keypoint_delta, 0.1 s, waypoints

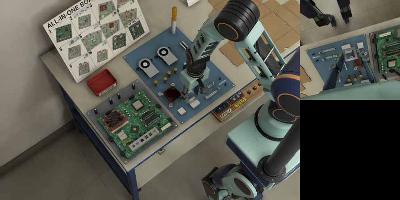R 142 1442 782, -1 100 -1, -80 -1 -60, 47. Base. Camera 1521, -2 88 47, 100 2 0

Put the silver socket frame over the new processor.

R405491493496499496510500506 B500500500
